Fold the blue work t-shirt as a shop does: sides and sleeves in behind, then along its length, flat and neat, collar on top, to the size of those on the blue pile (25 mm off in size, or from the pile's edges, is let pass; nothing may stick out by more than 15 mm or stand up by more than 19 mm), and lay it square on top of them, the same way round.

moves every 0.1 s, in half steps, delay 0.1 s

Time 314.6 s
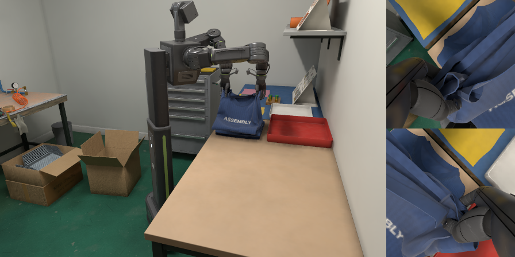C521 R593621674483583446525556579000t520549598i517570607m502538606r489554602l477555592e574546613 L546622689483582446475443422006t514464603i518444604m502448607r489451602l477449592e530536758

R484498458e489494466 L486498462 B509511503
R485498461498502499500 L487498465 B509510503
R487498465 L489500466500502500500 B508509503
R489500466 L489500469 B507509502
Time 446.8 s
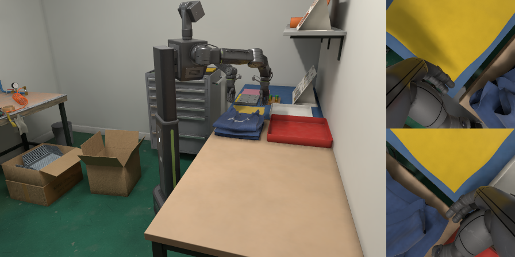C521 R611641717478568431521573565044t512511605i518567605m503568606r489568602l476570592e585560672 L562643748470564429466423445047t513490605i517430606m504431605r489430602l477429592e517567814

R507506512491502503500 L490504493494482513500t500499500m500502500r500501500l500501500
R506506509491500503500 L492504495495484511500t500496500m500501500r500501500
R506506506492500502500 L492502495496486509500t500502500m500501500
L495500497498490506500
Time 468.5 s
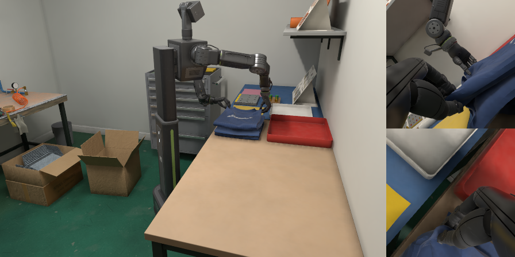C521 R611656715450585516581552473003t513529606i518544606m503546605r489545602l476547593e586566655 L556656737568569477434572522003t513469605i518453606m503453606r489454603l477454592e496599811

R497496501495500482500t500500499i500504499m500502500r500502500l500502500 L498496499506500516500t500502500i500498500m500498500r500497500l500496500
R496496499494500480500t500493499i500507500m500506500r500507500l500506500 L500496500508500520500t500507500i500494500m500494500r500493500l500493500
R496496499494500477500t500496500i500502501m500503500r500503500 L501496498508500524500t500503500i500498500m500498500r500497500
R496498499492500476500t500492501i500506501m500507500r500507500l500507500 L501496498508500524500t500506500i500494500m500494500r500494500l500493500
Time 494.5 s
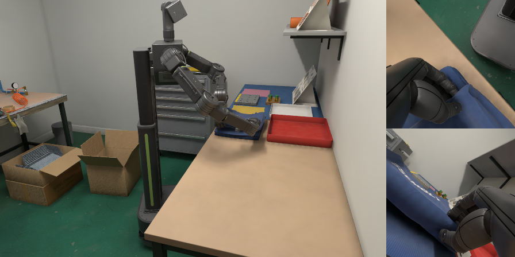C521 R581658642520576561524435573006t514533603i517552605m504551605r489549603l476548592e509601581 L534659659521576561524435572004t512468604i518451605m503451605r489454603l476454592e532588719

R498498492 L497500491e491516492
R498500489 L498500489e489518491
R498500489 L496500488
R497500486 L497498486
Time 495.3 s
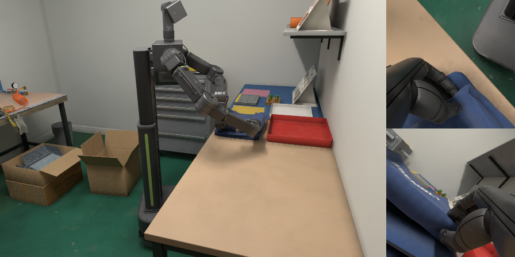C521 R581659638520576561524436573006t514533603i517552605m504551605r489549603l476548592e509600580 L533659655521576561524435572004t512468604i518451605m503451605r489454603l476454592e530591716

R497498491 L498498489
R498498492 L497498491
hold
hold
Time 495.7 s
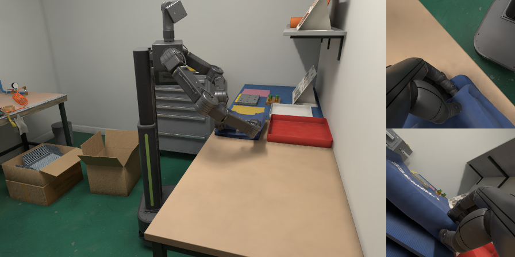C521 R581659636520576561524435573006t514533603i517552605m504551605r489549603l476548592e509600580 L533659653521576561524435572004t512468604i518451605m503451605r489454603l476454592e529591714

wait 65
Rt500510497
Rt500504499i500496499m500499500r500501499l500503500 Lt502494497i500504498m500500499r500498500l500496500
Rt499495500i500501499m500503500r500505499l500506500 Lt501503500i500497500m500496500r500493500l500493500
Rt499490501i500504500m500505500r501507499l500509500 Lt501509501i500493500m500493500r500491499l500491500
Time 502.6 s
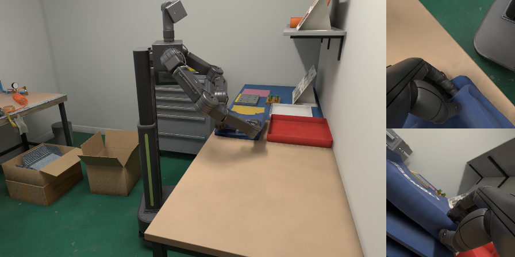C521 R581659636520576561524435573007t514532603i517552605m504552605r489550603l476549592e509600580 L533659653521576561524435572005t512468603i518451605m503450605r489453603l476452592e529591713

Rt499490501i500505500m500505500r501507500l500508500 Lt501510501i499493500r500492499
Rt499491501 Lt500509501i500495500r500495500l500493500
Rt500497500r500502500 Lt500504500i500498500
Lt500501500
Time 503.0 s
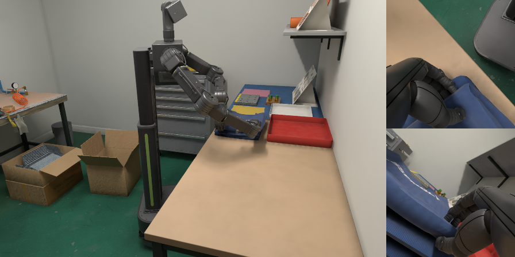C521 R581659636520576561524436573023t513521604i517557605m504557605r490557602l476558592e509600580 L533659653521576561524435572023t513479605i518443605m503444605r489444602l476443592e529591713

Rt500499500i500502500m500502500r500502500l500502500 Lt500501500i500498500m500498500r500497500l500497500
hold
Rt500497500i500503500m500503500r500504500l500504500 Lt500503500i500497500m500496500r500496500l500497500
R497498498 L497498498
R494496494t500496500i500503500m500503500r500503500l501504500 L496498492t500503500i500497500m500497500r500497500l500497500
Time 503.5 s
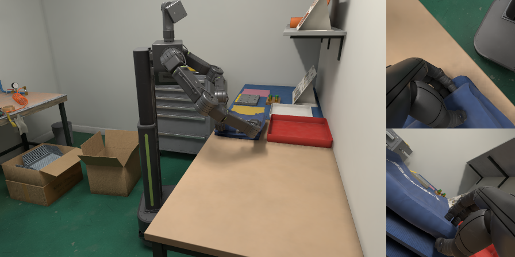C521 R581659636520576561524435573026t513520604i517559605m504560605r490560602l476561592e509600580 L533659653521576561524435572028t513481604i518441605m503440605r489440602l477439592e529591713

R492496487t500495501 L494496487
R490494482t500494501i500503500m500503500r500503500l500503500 L492496480t500503500i500497500m500497500r500497500l500497500
R488494475t500494501 L489494476
R488492471t500497500i500503500m500503500r500503500l500502500 L488492471t500503500i500497500m500497500r500498500l500497500e495492468
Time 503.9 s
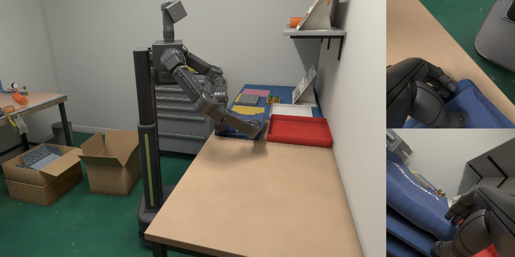C521 R580658634520576561524436573035t513515605i517563605m504563605r490563602l477565592e508600579 L532658650521576561524435572034t513484604i518437605m503437605r489437602l477436592e528591711

R486490467t500499500 L486490467e495488463
R485486464i500502500m500502500r500502500l500502500 L485486464t500502500i500498500m500498500r500498500l500498500e495484461
R485482461 L484482463e493484460
R484480463 L484480463e493482460
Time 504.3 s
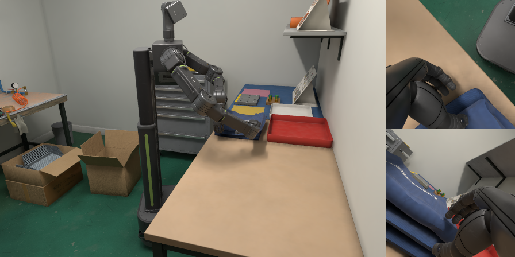C521 R579657628520576561524435572039t513513605i517565605m504565605r490566602l477567592e506598575 L530657644521576561524435572039t512486604i518435605m503435605r489435602l477433592e528589706

R484480466 L487478465t500501500e494482462
R486480470 L486480470e493484467
R491482477 L491484477e495486475
R493486486 L493488486
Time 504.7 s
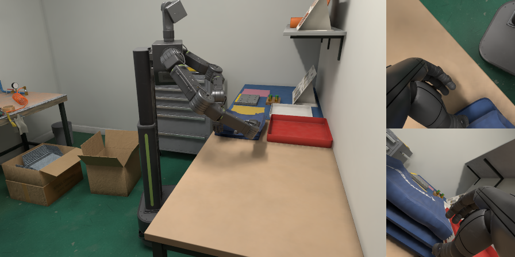C521 R577654622520577561524436573039t513513605i517565605m504566605r490566602l477568592e503596571 L528654638521576561524435572040t512487604i518435605m503434605r489434602l477433592e527587700

R494490494 L494492494
hold
hold
hold
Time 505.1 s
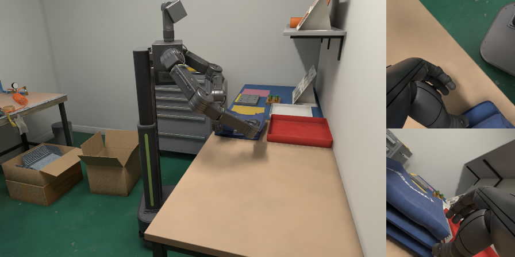C521 R576652620520576561524436573039t513513605i517565605m504566605r490566602l477568592e503594570 L528653637521576561524435572040t512487604i518435605m503434605r489434602l477433592e526585698

L499498502
R499492502498500499500 L499490504497496501500
R501486503497500501500 L500480507496492502500
R501480506494500501500 L501472513493488503500
R500476507494500501500 L502468516492486502500e520484528
R502476508493500503500 L501466520492484502500
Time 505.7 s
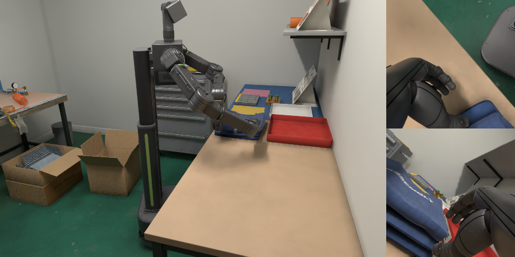C521 R576651620520577560524436573039t513513605i517565605m504566605r490566602l477568592e502593569 L528650638518578560522437574040t512487604i518435605m503434605r489434602l477433592e528585700

R502474508492500502500 L503464521492482502500
R503474509492500502500 L503462524489480502500
R503472509492500502500 L506460528489478502500
R505472511491500503500 L506460530487476501500
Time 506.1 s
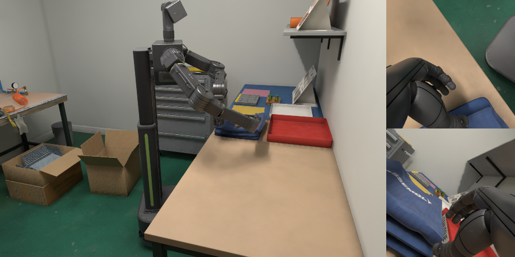C521 R577647621519580557525440576039t513513605i517565605m504566605r490566602l477568592e502590567 L528645640511581558515441579040t512487604i518435605m503434605r489434602l477433592e531582706

R506470513491500503500 L507460533487476501500e523476553
R506470513491500503500 L506462538487474501500e525464557
R506468513489500502500 L507462540487472501500e523464560
R506470513488500504500 L507466543486470500500e521464566
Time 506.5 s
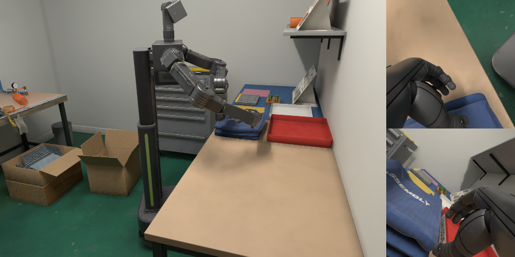C521 R578643623518583553526444579039t513513605i517565605m504566605r490566602l477568592e503586565 L530639645504585552504447585040t512487604i518435605m503434605r489434602l477433592e535579716

R508470517488500504500 L508468546484470499500e518460567
R508470517488500504500 L510472550484468499500e517454573
R510470518487500506500 L511474553482466498500e512456577
R508470520485498505500 L514476559482464498500e504468584
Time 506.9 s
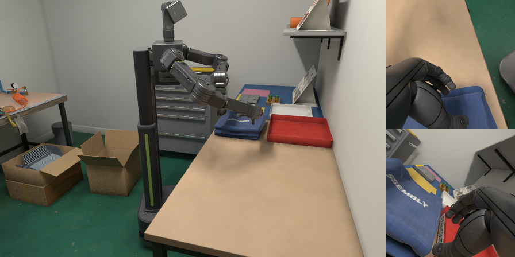C521 R580639625516587547527451582039t513513605i517565605m504566605r490566602l477568592e505582564 L531634652496589545489455589040t512487604i518435605m503434605r489434602l477433592e538572727

R512470522485498505500 L514476566481462497500e496478593
R512470525485498505500 L514478574482460495500
R512472525483498503500 L515480579480460494500
R511472527482496505500 L515482582481458492500
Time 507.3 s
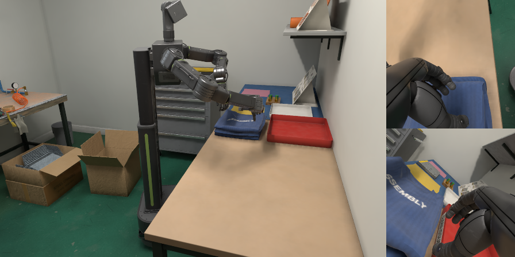C521 R582634628513591540528458587039t513513605i517565605m504566605r490566602l477568592e508578564 L533630662489594533470465589040t512487604i518435605m503434605r489434602l477433592e538568742

R513472528482496505500 L517484583481458490500
R513474528485496505500 L517486583483460489500
R512476529485496505500 L518488581485462490500
R510480528485496505500 L516492578488464490500
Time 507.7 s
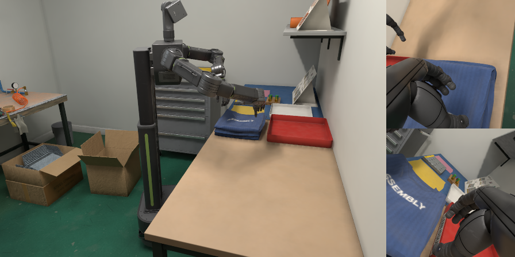C521 R584630632509595531527468591039t513513605i517565605m504566605r490566602l477568592e513573566 L536627675488597519448477582040t512487604i518435605m503434605r489434602l477433592e533568760

R510482528485496505500 L517496573489466491500
R511484527486496503500 L514498569489468491500
R511486524487496501500 L514498562491472492500
R508490517490498501500 L507498543494480494500e470496538
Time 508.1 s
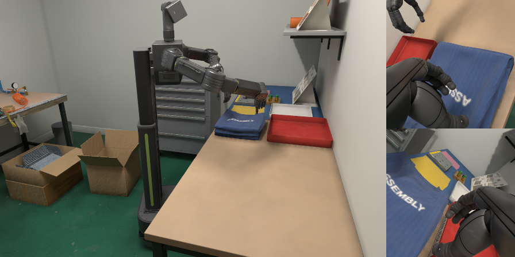C521 R586628636506597524526476594039t513513605i517565605m504566605r490566602l477568592e517570569 L540627686490599510431486571040t512487604i518435605m503434605r489434602l477433592e525570774

hold
hold
hold
hold
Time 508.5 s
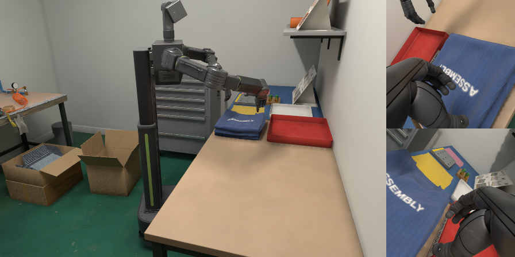C521 R587626638505598519525480595039t513513605i517565605m504566605r490566602l477568592e520568571 L541626692492599507425489565040t512487604i518435605m503434605r489434602l477433592e521569779

hold
hold
R501494510497500501500 L504500519498492496500
R503492517492498502500 L507500536496484495500
R507490522489498502500 L510500550494478494500
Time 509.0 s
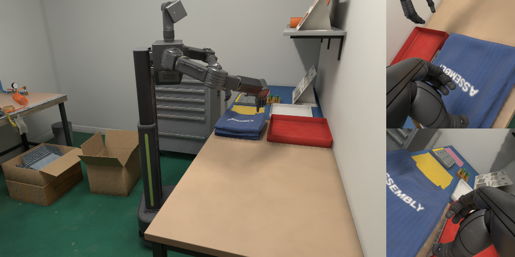C521 R587626638505598519525480595039t513513605i517565605m504566605r490566602l477568592e520568571 L541626692492599507424490565040t512487604i518435605m503434605r489434602l477433592e520569779

R508488524489496502500 L510500554494478494500
R508490524489498502500 L511500553496480492500
R506490523491498503500 L510502547496480492500
R506492520492498502500 L510502543497482493500
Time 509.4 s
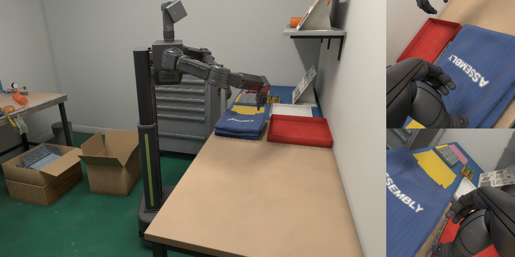C521 R589625641503599513524486596039t513513605i517565605m504566605r490566602l477568592e524566574 L543627700495600503417494555040t512487604i518435605m503434605r489434602l477433592e514569786

R506494520492498502500 L510502540497482493500
R505496518492498502500 L508502539498484496500
R505496518493498500500 L507502536498486496500
R503496517493498500500 L506502530499488497500
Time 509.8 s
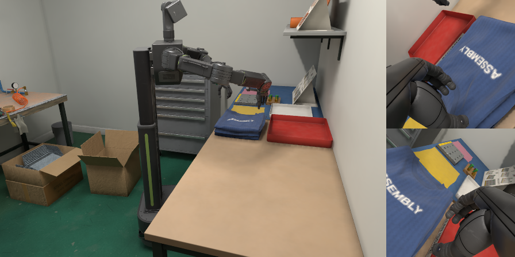C521 R590624644502600508523491597039t513513605i517565605m504566605r490566602l477568592e527564577 L545627707498600501412498547040t512487604i518435605m503434605r489434602l477433592e508570790

R503496514494498501500 L506502528499490497500
hold
R499498504 L501502510
hold
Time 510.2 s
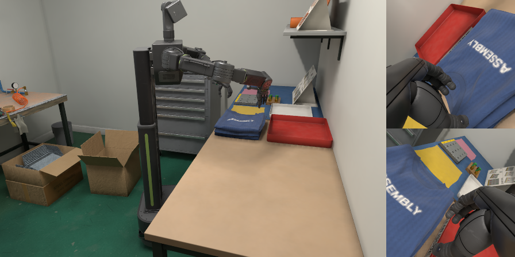C521 R591624647501600505522495597039t513513605i517565605m504566605r490566602l477568592e529563580 L547628712500600500409500541040t512487604i518435605m503434605r489434602l477433592e504569793

hold
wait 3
R498498499 L497498498
R497498498 L498498496
hold
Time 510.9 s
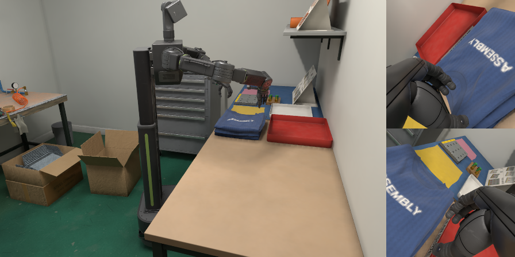C521 R591624647501600505522495597039t513513605i517565605m504566605r490566602l477568592e529563580 L547628712500600500409500541040t512487604i518435605m503434605r489434602l477433592e504569793

hold
hold
hold
R501502513504506498500t500503499i500499500r500498500l500498500 L499502502500498500500t500498500i500501500r500502500l500501500
R506504528508514498500t500508499i500496500m500498500r500496500l500496500 L502508504500496500500t501493499i500503500m500501500r500504500l500504500
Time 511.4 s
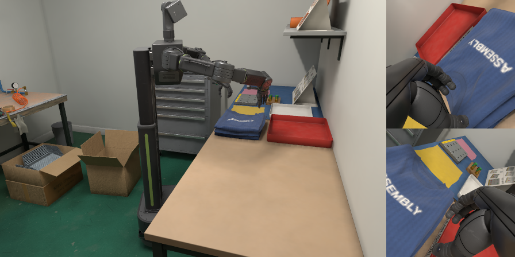C521 R591624647501600505522495597039t513513605i517565605m504566605r490566602l477568592e529563580 L547628712500600500409500541040t512487604i518435605m503434605r489434602l477433592e504569793

R509508542512520496500t500503500m500496500 L504512505t500496500i500504500m500504500
R510508550515524495500t500504500i500498500m500498500r500495500l500495500 L507514507501494498500t500496500i500502500m500501500r500505500l500505500
R510512557516526494500t500500501i500498500m500499500r500498500l500499500 L506516509501494498500t500500501i500501500m500501500r500502500l500501500
R511514563517528492500t500504500i500495500m500495500r500495500l500496500 L508518510500492500500t500497500i500504500m500505500r500505500l500504500
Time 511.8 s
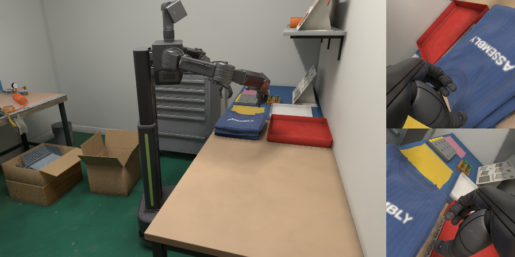C521 R593625654504599511532488594031t513519604i517562605m504563605r490561602l477562592e530564581 L548630712500600500408500539032t513482604i518438605m503436605r489439602l477438592e504570793

R512516565517530492500r500496500l500496500 L508520510500492500500t500496500m500505500l500504500
R514516566515532491500t500505500i500495500m500495500r500495500 L509520508t500495500i500505500r500506500l500505500e504502498
R513516561513530492500t500504500i500495500m500495500r500496500l500496500 L507518507500494500500t500496500i500505500m500505500l500504500
R508514558512524493500t500501500i500499500m499500500e534452554 L507516507t500496500i500504500
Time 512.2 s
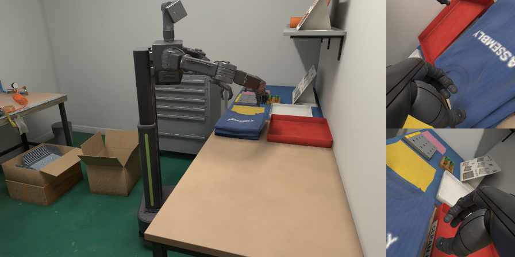C521 R595628664510598519547479585021t513523605i517556605m504558605r490556602l477558592e532565585 L549633714500600500406500535023t513478605i518443605m503441605r489444602l476442592e504572792

R501514556511520495500t500506498i500497499m500498499r500496500l500496500 L507516507500496500500t500496500i500505500m500504500r500503500l500503500
R504516555509524497500t500503500i500497500m500496500 L507518507500496500500m500505500l500503500
R513516554506530494500t500502500i500498500m500499500r500497500l500496500e545394654 L506520509t500497499m500501500r500503500l500504500
R522520550503536492500t500498501i500501501r500499500e528442636 L508524510t500499500m500501500
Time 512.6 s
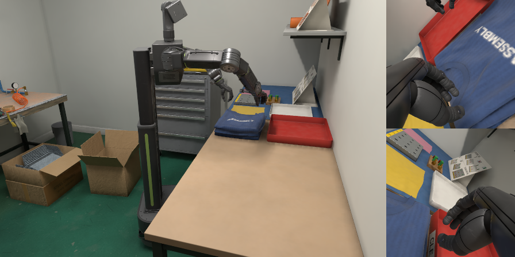C521 R596631675515596524557472577014t513527604i517553605m503554605r490552602l476554592e539552598 L551636715500600500406499533014t513474605i518448605m503447605r489448602l476446592e504572792

R522524550500538493500t500503500i500496500m500496500r500497500l501497500e517492605 L508524510t500497500i500503500m500504500r500503500l500503500
R517530554498536496500e509512588 L508526505501498498500t500497500i500502500m500501500
R511532555497534501500t500505500i500495500r500497500l500498500e507524584 L508524505t499500500i500501500m500501500l500502500
R509534556497534501500t500501500i500499500m500501500e504530582 L508524505t499499500i500501500m500501500r500502500
